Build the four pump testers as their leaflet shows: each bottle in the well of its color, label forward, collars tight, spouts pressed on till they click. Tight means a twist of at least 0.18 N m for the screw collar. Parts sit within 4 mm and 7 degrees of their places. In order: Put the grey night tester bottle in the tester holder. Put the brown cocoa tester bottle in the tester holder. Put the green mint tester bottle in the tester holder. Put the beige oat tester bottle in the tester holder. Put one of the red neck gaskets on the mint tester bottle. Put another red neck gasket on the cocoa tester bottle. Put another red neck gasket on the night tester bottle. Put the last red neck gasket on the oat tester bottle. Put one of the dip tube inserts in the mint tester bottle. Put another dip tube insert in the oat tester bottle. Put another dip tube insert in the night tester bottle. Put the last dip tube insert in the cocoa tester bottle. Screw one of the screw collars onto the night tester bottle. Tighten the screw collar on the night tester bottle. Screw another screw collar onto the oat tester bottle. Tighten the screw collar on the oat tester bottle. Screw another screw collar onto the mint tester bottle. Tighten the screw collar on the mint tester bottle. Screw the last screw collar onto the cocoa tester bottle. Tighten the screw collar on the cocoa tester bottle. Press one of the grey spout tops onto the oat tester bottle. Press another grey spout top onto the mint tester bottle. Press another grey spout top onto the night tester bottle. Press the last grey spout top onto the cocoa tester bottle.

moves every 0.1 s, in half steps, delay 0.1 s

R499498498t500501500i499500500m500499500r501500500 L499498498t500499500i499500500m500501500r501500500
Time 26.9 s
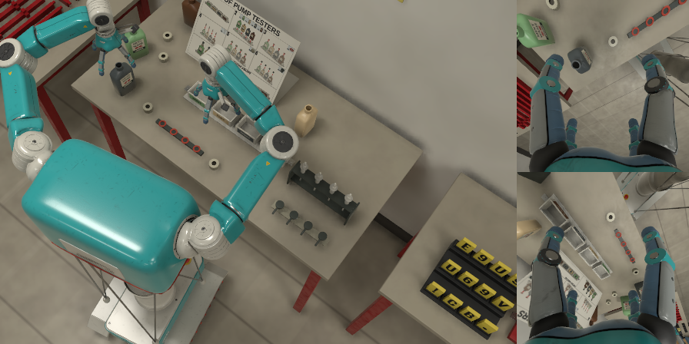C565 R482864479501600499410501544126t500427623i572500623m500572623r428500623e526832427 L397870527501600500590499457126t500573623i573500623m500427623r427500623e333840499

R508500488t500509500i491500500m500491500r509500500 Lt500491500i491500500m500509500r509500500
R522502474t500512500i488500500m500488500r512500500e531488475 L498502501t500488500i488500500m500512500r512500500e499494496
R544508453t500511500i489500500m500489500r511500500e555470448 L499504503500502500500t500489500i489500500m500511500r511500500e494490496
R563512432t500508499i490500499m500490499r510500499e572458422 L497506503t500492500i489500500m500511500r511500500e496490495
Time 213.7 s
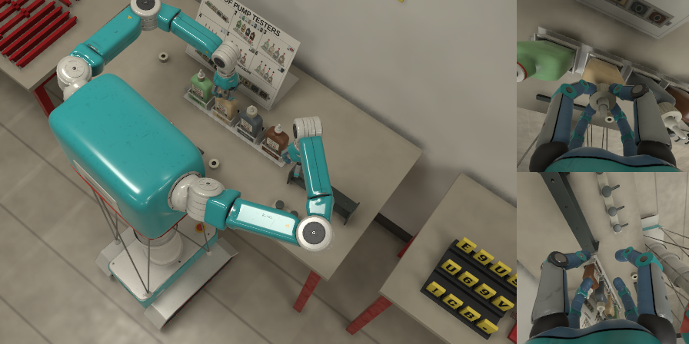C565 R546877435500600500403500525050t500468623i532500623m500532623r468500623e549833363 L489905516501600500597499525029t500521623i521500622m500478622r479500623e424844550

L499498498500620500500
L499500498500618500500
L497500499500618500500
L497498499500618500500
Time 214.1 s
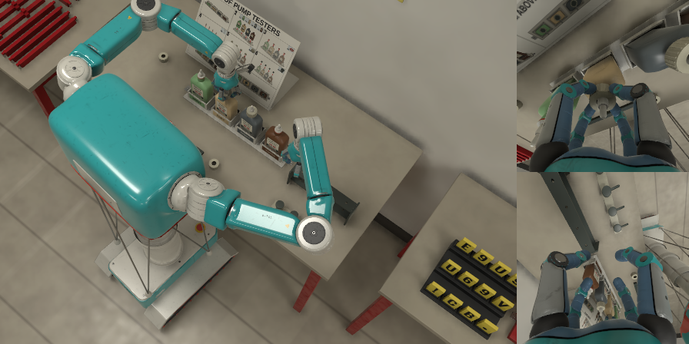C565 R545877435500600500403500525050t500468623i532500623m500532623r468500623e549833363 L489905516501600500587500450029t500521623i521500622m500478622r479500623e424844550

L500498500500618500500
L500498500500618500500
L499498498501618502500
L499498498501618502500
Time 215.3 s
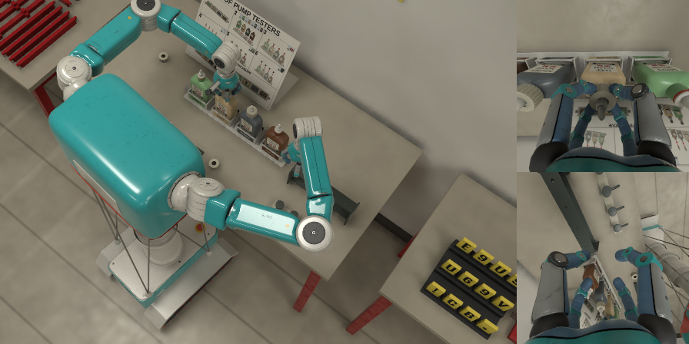C565 R545877435500600500403500525050t500468623i532500623m500532623r468500623e549833363 L489906516501600501400501508029t500521623i521500622m500478622r479500623e424844550

L499498498500562500500
L499498498500528500500
hold
hold
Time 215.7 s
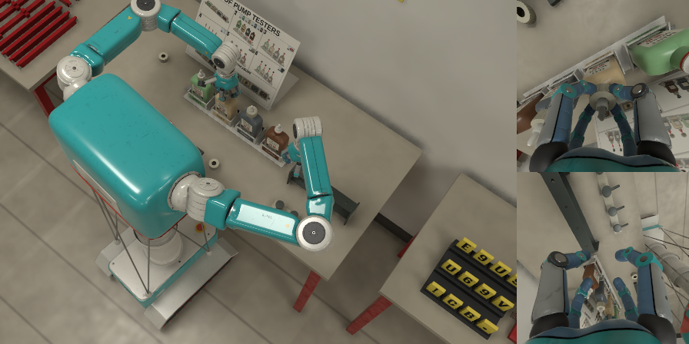C565 R545877435500600500403500525050t500468623i532500623m500532623r468500623e549833363 L489906516501600501406500535029t500521623i521500622m500478622r479500623e424844550

L499498498500498500500t500489495i485500493m500515493r516500492
L499496498500492500500t500496498i495500498m500505498r506500498
L499496498500482500500t500501500i501500500m500499500r499500500
L500496500500468500500t500502500i502500500m500498500r498500500
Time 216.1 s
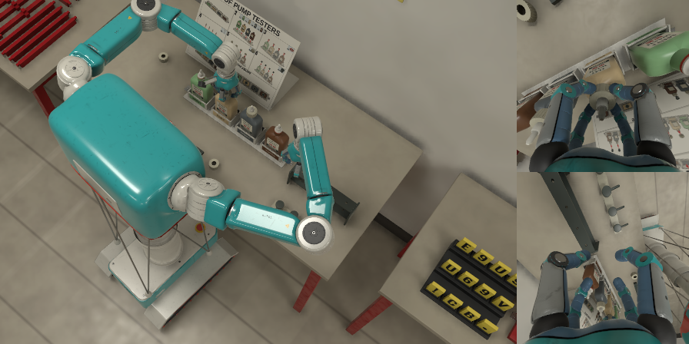C565 R546877435500600500403500525050t500468623i532500623m500532623r468500623e549833363 L489906516500600501404500529031t500522623i523500623m500477623r478500623e424844550

L500496500500444500500t500503500i503500500m500497500r497500500
L499498498500420500500t500504500i504500500m500496500r496500500
L497498499499404498500t500505500i505500500m500495500r494500500
L498498501499394498500t500504500
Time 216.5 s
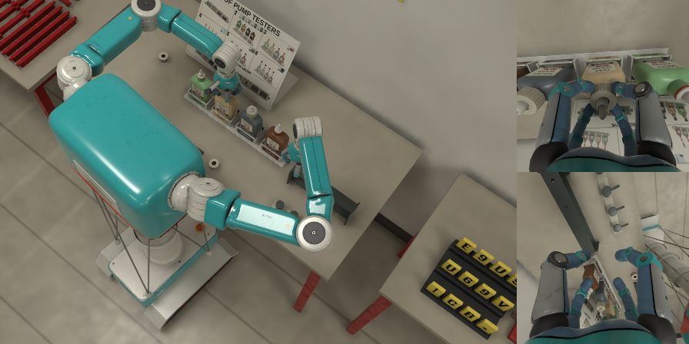C565 R546877435500600500403500525050t500468623i532500623m500532623r468500623e549833363 L489906516500600500403500475040t500526623i526500623m500473623r474500623e424844550

L498496501500388500500r497500500e500492500
L499498498500386500500
L499498498502388499500
L497498499502388499500
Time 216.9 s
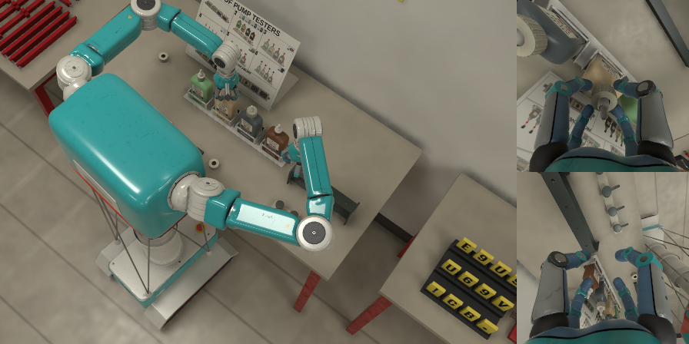C565 R546877435500600500403500525050t500468623i532500623m500532623r468500623e549833363 L489906516500600500453500412044t500529623i529500623m500471623r471500623e424843550

L499496498500388500500
L499496498499388498500
L499498498502388499500
L498498501502388499500
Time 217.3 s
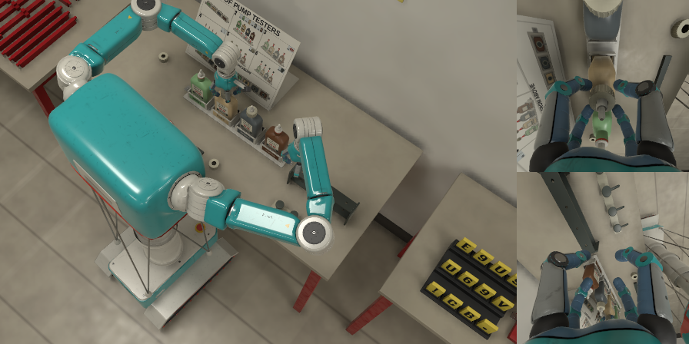C565 R546877435500600500403500525050t500468623i532500623m500532623r468500623e549833363 L489906516500600501534500406044t500529623i529500623m500471623r471500623e425843550

L498498501500390500500
L497496499499388498500
L499496498501386497500
L499498498502386499500
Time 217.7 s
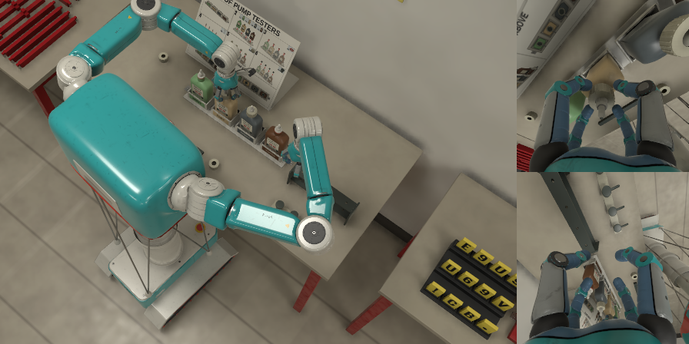C565 R546877435500600500403500525050t500468623i532500623m500532623r468500623e549833363 L489905516501600500588500452044t500529623i529500623m500471623r471500623e424843550

L499498498500388500500
L499498498500388500500
L498496501500388500500
L497498499500388500500
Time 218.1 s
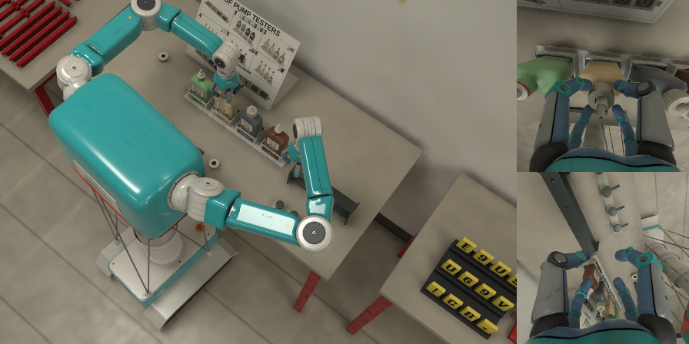C565 R546877435500600500403500525050t500468623i532500623m500532623r468500623e549833363 L489906516500600500595500532044t500529623i529500623m500471623r471500623e425843550

L499498498501388497500
L499498498502388499500
L500496500500386500500
L499496498500390500500
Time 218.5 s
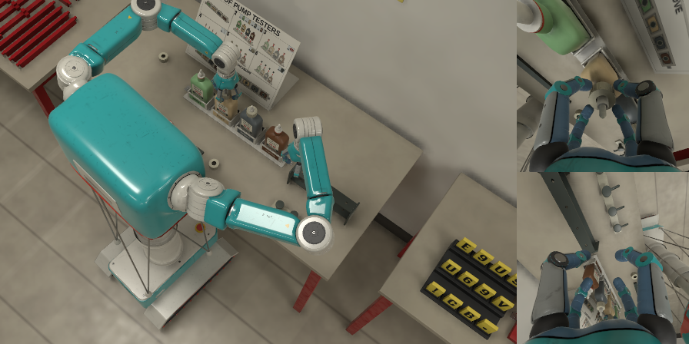C565 R546877435500600500403500525050t500468623i532500623m500532623r468500623e549833363 L489906516500600500530500595044t500529623i529500623m500471623r471500623e425843550

L497498499500406500500
L497498499500428500500
L499498498500460500500
L499496498502486499500
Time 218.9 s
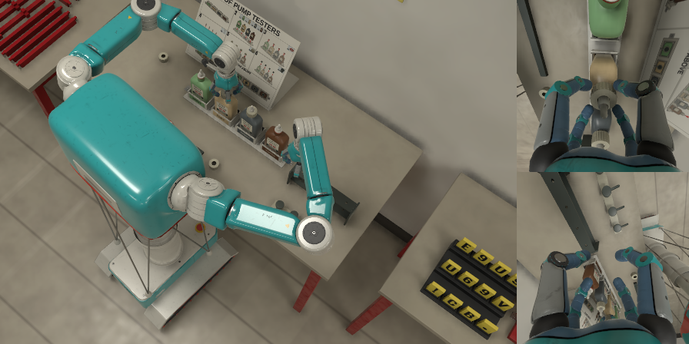C565 R546877435500600500403500525050t500468623i532500623m500532623r468500623e549833363 L489906516500600500479500598044t500529623i529500623m500471623r471500623e424843550

hold
L498498501500500500500
Lt500496500i496500500m500503500r505500500
Lt500495500m500504500
